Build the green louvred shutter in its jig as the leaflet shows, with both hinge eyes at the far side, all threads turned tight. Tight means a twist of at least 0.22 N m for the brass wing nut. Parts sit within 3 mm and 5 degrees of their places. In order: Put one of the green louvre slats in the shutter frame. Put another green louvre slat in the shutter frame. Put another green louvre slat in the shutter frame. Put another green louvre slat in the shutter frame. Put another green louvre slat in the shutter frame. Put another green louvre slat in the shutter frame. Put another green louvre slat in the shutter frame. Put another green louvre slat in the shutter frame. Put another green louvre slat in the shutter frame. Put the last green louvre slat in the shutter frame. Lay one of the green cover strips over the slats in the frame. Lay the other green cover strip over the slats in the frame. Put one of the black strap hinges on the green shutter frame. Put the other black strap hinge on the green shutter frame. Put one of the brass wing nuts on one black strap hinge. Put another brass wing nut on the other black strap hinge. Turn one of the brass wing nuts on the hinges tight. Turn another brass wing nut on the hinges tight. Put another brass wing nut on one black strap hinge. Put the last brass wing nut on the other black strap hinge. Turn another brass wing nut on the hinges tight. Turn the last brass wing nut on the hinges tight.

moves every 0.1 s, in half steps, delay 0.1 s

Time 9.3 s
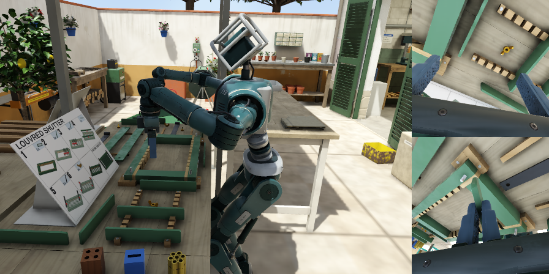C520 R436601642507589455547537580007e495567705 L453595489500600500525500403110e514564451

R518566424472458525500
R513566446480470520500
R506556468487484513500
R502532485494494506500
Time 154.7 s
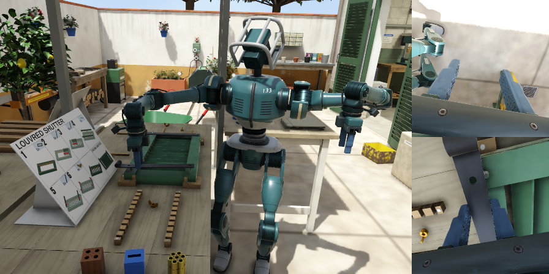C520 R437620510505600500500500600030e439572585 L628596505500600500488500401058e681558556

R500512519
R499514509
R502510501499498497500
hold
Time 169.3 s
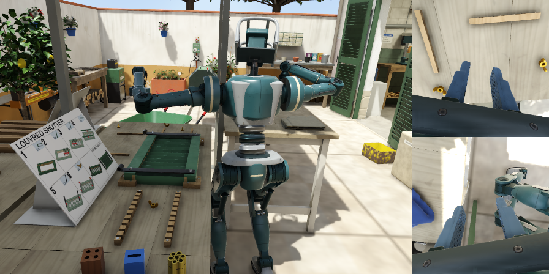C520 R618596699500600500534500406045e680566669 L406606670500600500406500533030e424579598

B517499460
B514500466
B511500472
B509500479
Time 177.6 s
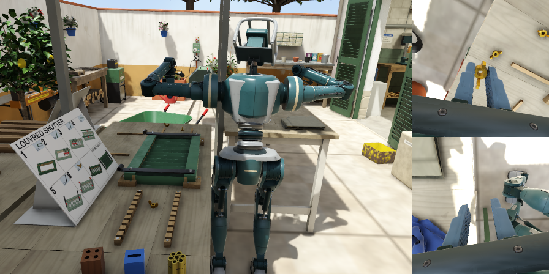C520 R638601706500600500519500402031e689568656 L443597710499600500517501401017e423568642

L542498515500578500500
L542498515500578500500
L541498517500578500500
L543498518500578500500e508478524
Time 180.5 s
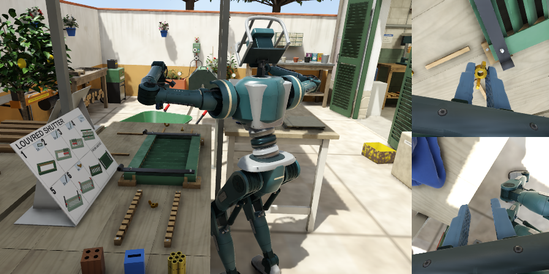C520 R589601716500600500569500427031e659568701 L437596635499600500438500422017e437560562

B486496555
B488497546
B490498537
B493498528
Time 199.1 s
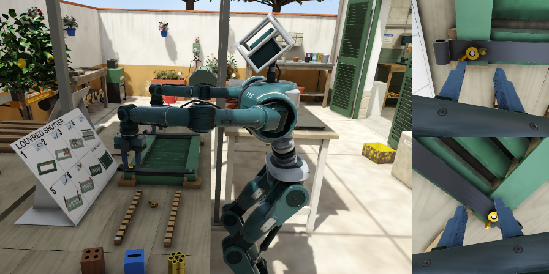C520 R435623622501600499439500421040e496578666 L429623510501600500598499480040e495560474

R462500523 L502500546
R467500529 L512500545
R484500537 L526500533
R503500540 L540500516
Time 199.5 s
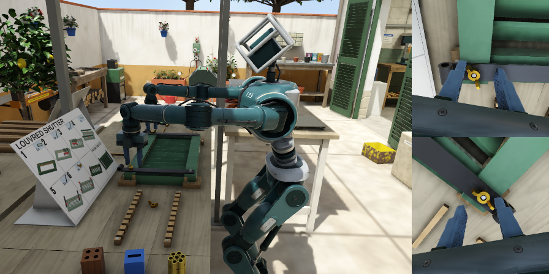C520 R427623627501600499439500420041e494577661 L430623519500600499598500480041e493560478

R523500538 L543500496
R535502527e524502544 L538500481
R535502508e519498533 L521500471
R531500492 L506500468
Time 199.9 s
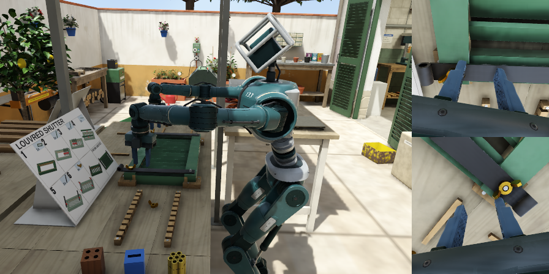C520 R432623634500600499439499421041e498577668 L438623517500600500598500480041e497559472

R520500487 L497500475
R514498490 L496498483
R507492493500494500500 L498492489500496500500
R500486493500486500500 L493486496500486500500
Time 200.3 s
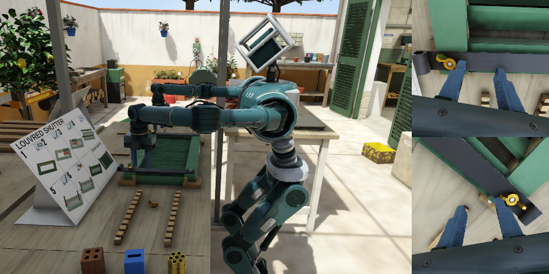C520 R436623632500600499439500420041e500577671 L438623513500600500598500480041e499559469

R491484485500460500500 L482486503500460500500
R483488478498432499500 L471490508499432502500e483488527
R479494473500412500500 L465496511500412500500e480486535
R478500472500404500490 L462498511500404500490e479496537
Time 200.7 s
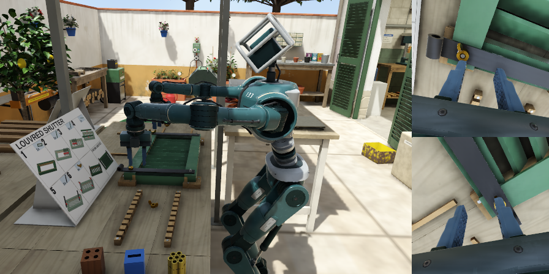C520 R434620628501600499474499403041e498576668 L433620513500600500598500518041e497558472

R480500475500418500500 L467500510500418500500
R486500481500438500500 L476500508499440502500
R492500490502464501500 L488500504499466502500
R497500498 L496500502500488500500
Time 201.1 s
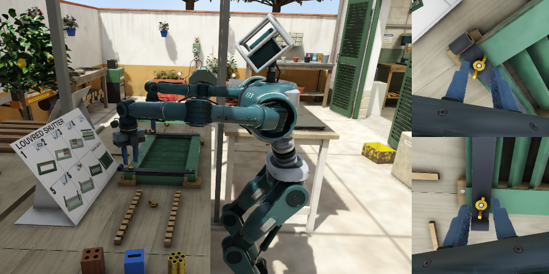C520 R430620623501600499529499404031e494575662 L427620516500600500574500567031e493558479

hold
L500500500
hold
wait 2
R500500500500518500500 L501502498500518500500
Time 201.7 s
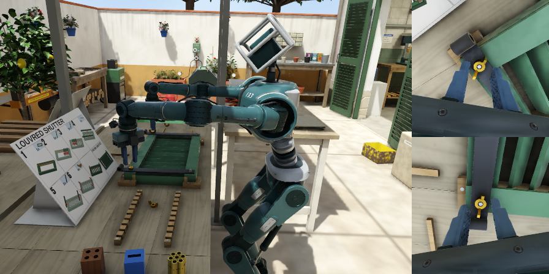C520 R430620623501600499531499405031e494575661 L427620515500600500572500569031e492558480

R498502499500538500500 L501504498500534500500
R497508498498552499500 L501514498500536500500
R497516501498554499500e498506496 L502522497500532500500
R497524501500536500500e502504501 L501524498500518500500
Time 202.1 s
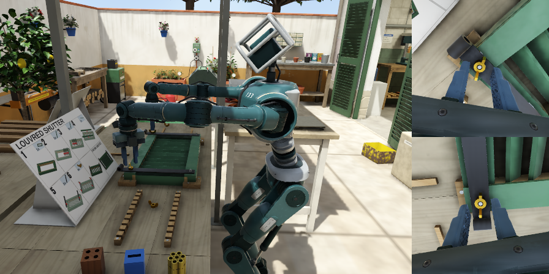C520 R430620623501600499506499400031e494576661 L427621515500600500584500554031e493559479

R500526500 L501522498500506500500
R500518500500502500500 L500514500
R500508500500500500469 L500504500500500500469
hold
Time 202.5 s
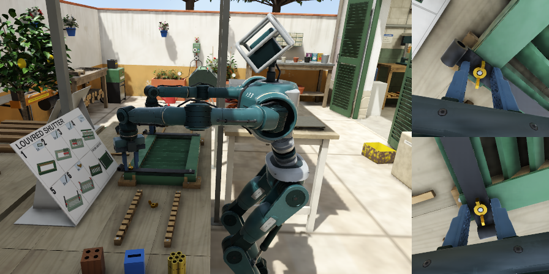C520 R429625623501600499490499401031e494577661 L427626515501600500589500546031e492561479

R500502500
hold
hold
hold
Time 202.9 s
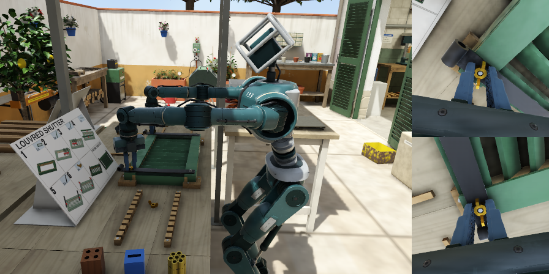C520 R429626623501600499490499401017e494577661 L427626515500600500589500546017e492561479

R500502500500502500500
R500502500500512500500 L500500500500510500500
R500502500500524500500 L500500500500524500500
R500502500500544500500 L500500500500544500500
R500502500500564500500 L500500500500564500500
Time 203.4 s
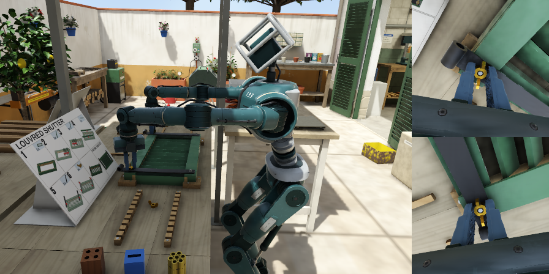C520 R429626623501600499481499402017e494577661 L427626515500600500592500538017e492561479

R500502500500574500500 L500500500500574500500
R500502500500576500500 L500500500500576500500
R500502500500578500500e500502500 L500500500500578500500
R500502500500580500500 L500500500500578500500
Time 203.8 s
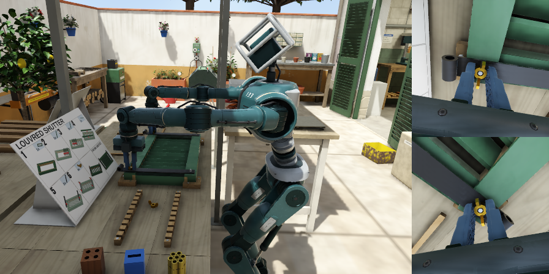C520 R429626623501600499434500425017e494579660 L427626515500600500599500486017e492562478

R500502500500580500500 L500500500500580500500
R500500500500580500500 L500500500500580500500
R500500500500580500500e500500500 L500500500498578499500e501494503
R500500500500576500500 L502500501498578499500
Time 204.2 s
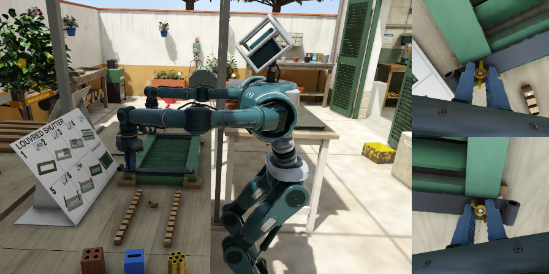C520 R429626623501600499403501475016e494580660 L427626515500600500574500433016e493563478

R499500502500564500500 L502500501500574500500
R500500500500548500500 L500500500501564498500
R500500500500528500500 L500500500501544498500
L500500500500526500500
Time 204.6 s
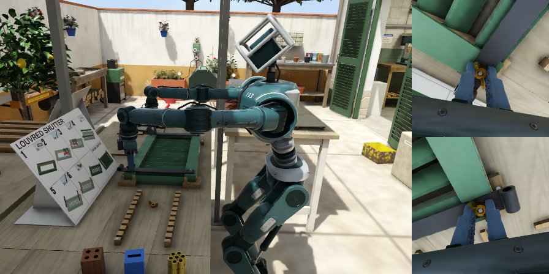C520 R429626623501600499402501521016e494580660 L427626515500600500530500405016e492563478

L500500500500514500500
hold
hold
R500500500500504500514 L500500500500504500514
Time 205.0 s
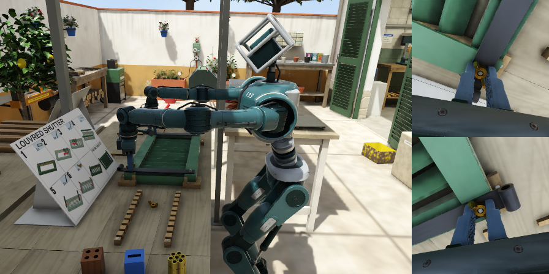C520 R429626623501600499403501524016e494580660 L427626515501600500520500402016e492563478

hold
hold
hold
L500498500
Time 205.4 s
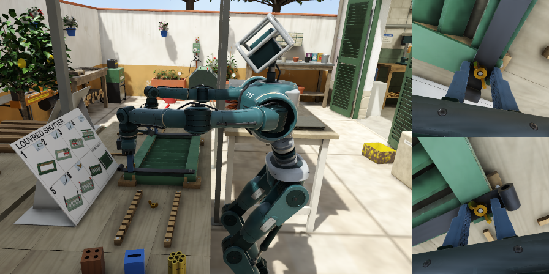C520 R429626623501600499403501525030e494580660 L427626515501600500518500402030e492563478

R500492500 L500492500
R500482500 L500482500
R497466501 L500466500500498500500
R492456505500502500500 L502456497500494500500
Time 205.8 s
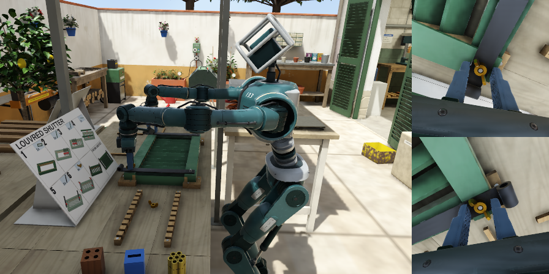C520 R429623623501600499403501526030e494579660 L427623515500600500518500402030e492562478

R478456519500512500500 L510458488500480500500
R463468536500526500500 L518468476500464500500
R452482560500544500500 L526482462500446500500
R454496580500558500500 L532494454500432500500
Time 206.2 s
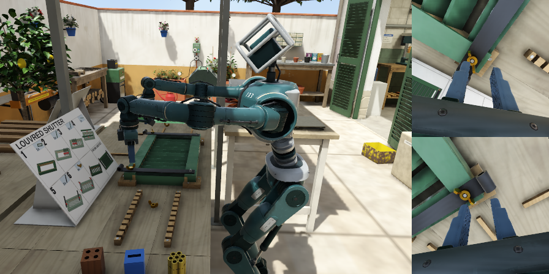C520 R423615629501600499408501539030e492574657 L430615511500600500538500408030e495558475

R468502591500568500500 L537502450500424500500
R481504597502576501500 L538504448500422500500e539490454
R494504598502578501500 L536504447500422500500e536494459
R501506591502574501500 L533504452500426500500e536500461
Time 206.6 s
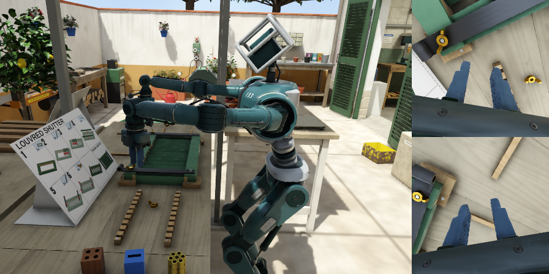C520 R417615649501600498442502581030e491571654 L437615499500600500582500443030e503557464

R504506562500552500500 L526504467501448498500
R503504533500528500500 L513502483501472498500
R503502521502516501500 L506502490498484499500
R504502519502514501500 L506502490498486499500
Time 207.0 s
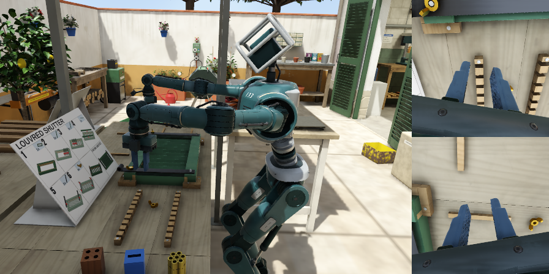C520 R418616660501600498471502596030e492570657 L442616493500600500596500473030e509557458

R504502519500514500500 L506500490500484500500
R504502517500514500500 L506500490500484500500
R503502518500516500500 L506502490500486500500
R503502518500516500500 L508502491500486500500
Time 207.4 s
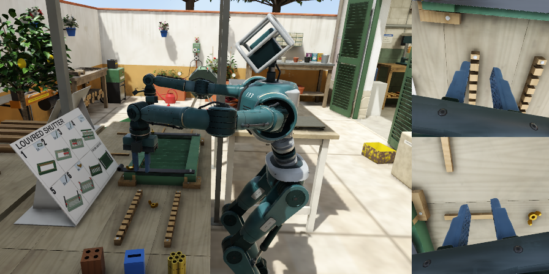C520 R419617665500600498483502599030e493571660 L443616491500600500599500486030e510557457

R502500515500514500500e501508503 L509502489500484500500e503500495
R502500515500514500500e499522494 L508500488500484500500e503500495
R504502517500514500500e498532489 L506502490500484500500e510500492
R507506519500516500500e499536490 L506502490500484500500
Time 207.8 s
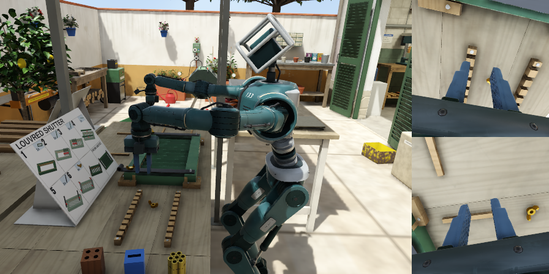C520 R420617669500600498495502600030e493573660 L445616488500600500600500498030e512557455

R509506520501518498500e498528485 L509502489500484500500
R508504521501518498500e498520485 L509502489500484500500
R507504519502516501500e496520488 L508502488500484500500
R509504520502516501500e498516489 L508502488500484500500
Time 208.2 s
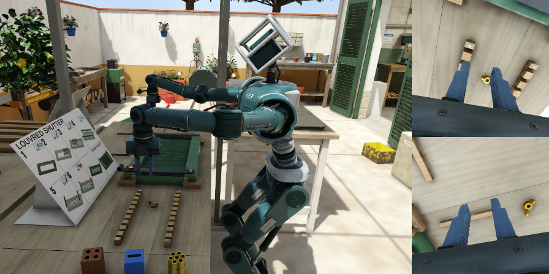C520 R421618674500600498508502600030e492579657 L447617486500600500599500511030e514558453

R508504521500516500500e497508486 L508502488500484500500
R508504521501516498500e496504488 L509504489500484500500
R505502518501516498500e497502486 L508502491500484500500
R512502522502522501500e494512480 L509502486500478500500
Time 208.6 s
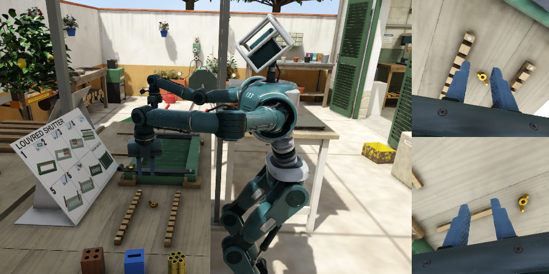C520 R423619678500600498521502598030e492581655 L448617483500600500597500523030e516558452

R521510530502528501500e495524478 L514506478500470500500
R527514539500534500500e496518473 L518508476500464500500
R531516541501536498500e493508470 L518508476500462500500
R538518541501536498500e494510468 L521512471500456500500
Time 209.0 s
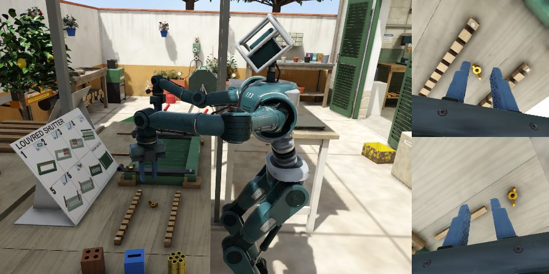C520 R428621685499600497542503591030e491585650 L451618479500600500589500545030e520559449

R552526540501538498500e501528465 L527524461500442500500
R557528534501534498500e500530469 L530530457500438500500
R542520520501522498500e504524474 L524534466500448500500
R522510507e502514485 L517528477500466500500
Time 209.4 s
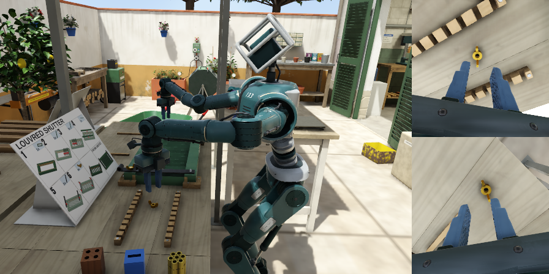C520 R439627692500600497564502577030e490589643 L457624470500600500563500578030e527561445

R509504501e501506491 L508514491500484500500
R502500501500500500500
hold
hold
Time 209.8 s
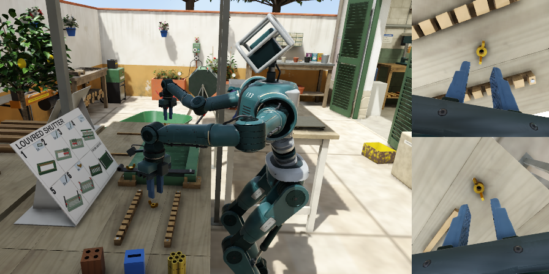C520 R441628693500600497566502575030e490591641 L459627468500600500553500585030e529563443

hold
R496506502502494501500 L494506501500498500500
R491516506502486501500e500498504 L491516504500492500500
R489528510500480500500e499492509 L490530505500488500500
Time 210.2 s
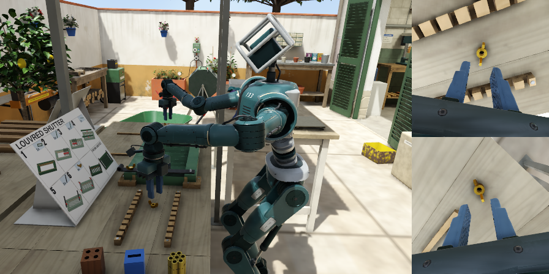C520 R440628693500600498564502577030e490591641 L458627469500600500553500585030e529563444

R489534510500478500500 L488538507500488500500
R491536506500484500500 L491538506499492502500
R495536504500492500500 L496534502499496502500
R499526502 L499526502500498500500
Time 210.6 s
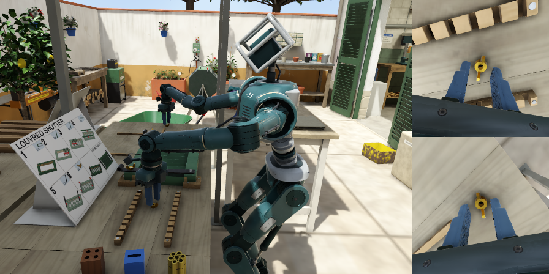C520 R438635695500600498553502585030e491591644 L456634470500600500546500589030e526564445

R500516500 L500518500
R500508500
L500502500
hold
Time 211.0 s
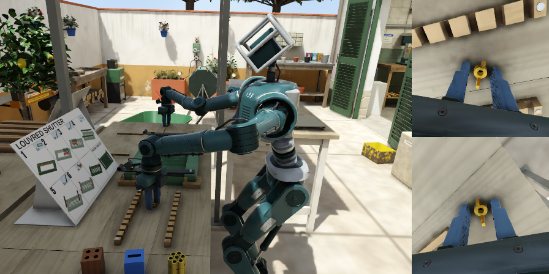C520 R438640695500600498552502585030e492593644 L456639470500600500545500589030e525565445

R498500499500500500470 L500500500500500500470
hold
R500500500
hold
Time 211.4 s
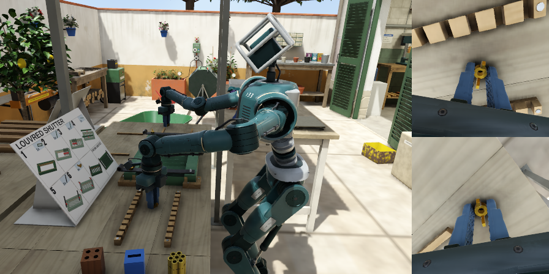C520 R438640695500600498552502585018e492593644 L456639470500600500545500589017e525565445

hold
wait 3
R500492500500498500500 L500492500
R500482500502494501500 L500480500
R496466502502482504500 L505462508500496500500
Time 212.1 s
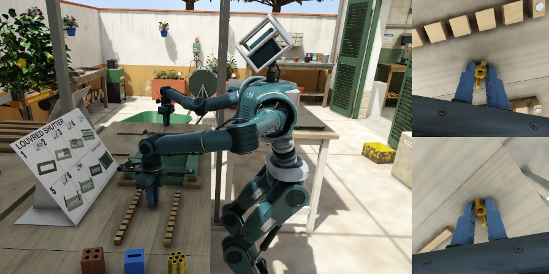C520 R438639695500600498551502586017e491593644 L456638470500600500545500589017e525565445

R492454505505464508500 L510446518500488500500
R488444507510438511500 L524436537500472500500
R485440509514418511500 L541438559500458500500
R482440510519408512500 L552452578500444500500
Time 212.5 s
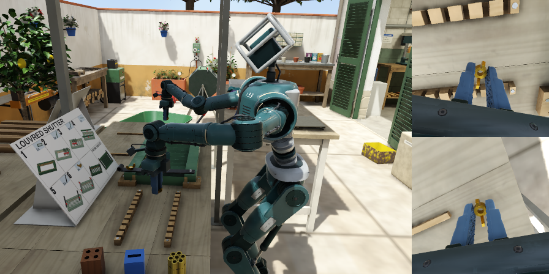C520 R436628696492600503516499599017e491591642 L460625476499600500531501595017e528563444

R482442510521404511500 L561466591500434500500
R483446508525402509500 L566478597501428498500e494486506
R485450509527404506500 L567488600501426498500e484480511
R486464508528404501500 L568498602501426498500e474482514
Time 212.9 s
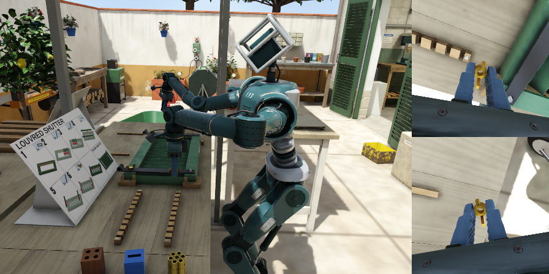C520 R432615698479597510447480583017e490591642 L474618496499600499480501598017e529560444

R491478506528404497500 L564506597501430498500e468482517
R496492502529402492500 L553512581503442499500
R500504500527402487500 L541514559501458498500
R500508500529402485500 L525512535501474498500
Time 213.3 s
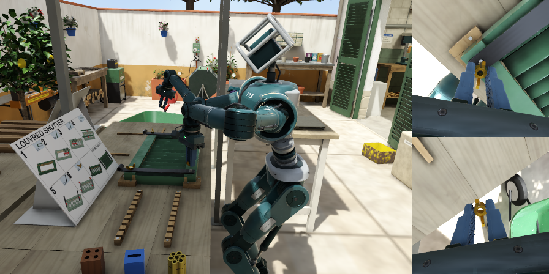C520 R430611699473595513406471520017e492593645 L487620514499600499438500578017e523556448

R500508500527404487500 L511506516500488500500
R500506500527404487500
R501508498529402485500
R501508498527404484500
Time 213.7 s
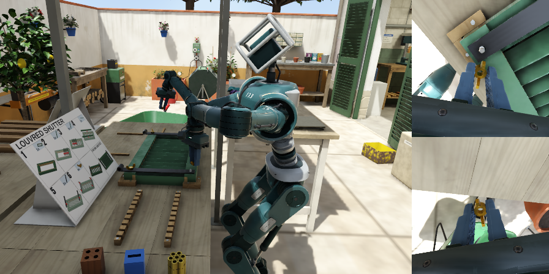C520 R431612699473595513418484445017e494597649 L489621518500600499431501573017e519556450

R500508500526404486500
R500506500527402487500
R500508500527404487500
R500508500527404487500
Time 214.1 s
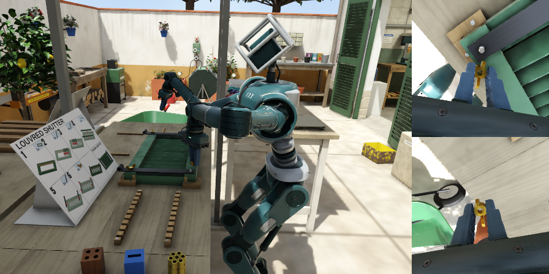C520 R431614699473595513477507403017e498601655 L489621518500600499431501573017e520556450

R501508498527404487500
R500506500529404485500
R502506501529404485500e515504521
R500506500527404487500
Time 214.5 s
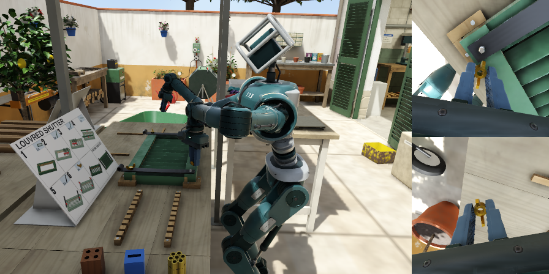C520 R431616699473595514549526417017e501603661 L489621518500600499431501573017e520556450

R501506498527406487500
R502508501529406485500
R500508500527404487500
R500506500527402487500
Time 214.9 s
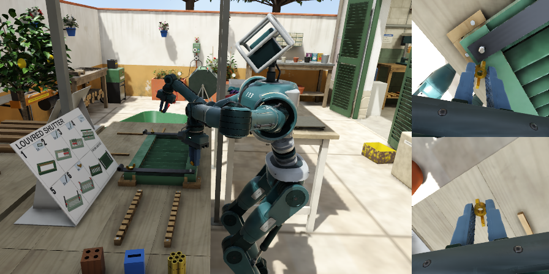C520 R431617699473595514593530478017e505603666 L489621518500600499431501573017e519555450

R500506500529404485500
R501508498529404485500
R501508498527404487500e513498520
R500506500527404487500e516492527
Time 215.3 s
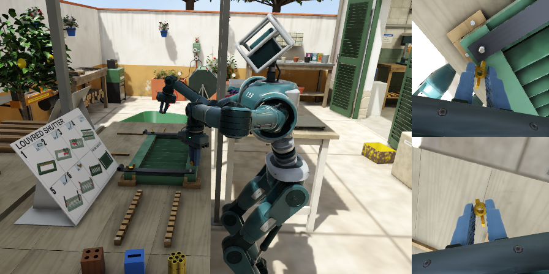C520 R431619699472595514583517553017e509602672 L489621518500600499431501573017e519555450

R498506499527408487500e526476545
R500504500518434490500e526470545
R503502499510460495500
R502502497508472495500e512486519
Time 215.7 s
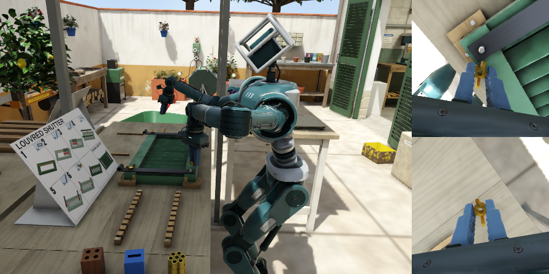C520 R431620699472595514541499591017e514598680 L489621518500600499431501573017e519555450

R502502497508474495500
R504500498508474495500e510478521
R500498496508472495500e516458531
R504498493506474494500e521444537
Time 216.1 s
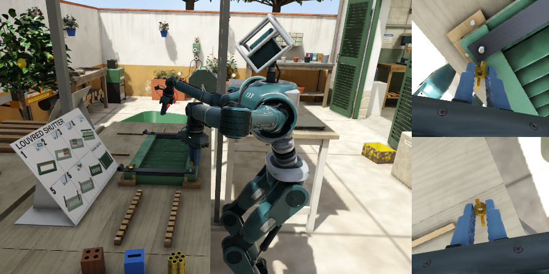C520 R431620698473595514520491598017e516595684 L489621518500600499431501573017e520555450

R514500485502480494500e522450533
R521500478500482493500e519450529
R521498475501480491500e517438525
R530498467499484487500e516442520
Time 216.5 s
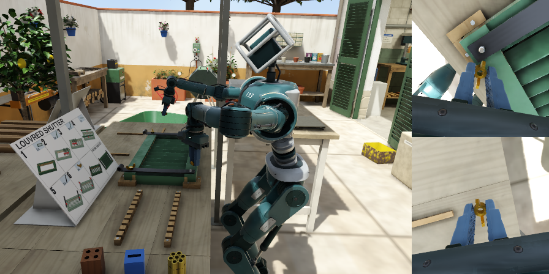C520 R434620694475596512503488599017e521584691 L489621518500600499431501573017e519555450

R552498445493492481500e517470513
R565498428490496479500
R568496423490498479500
R569494421489498476500
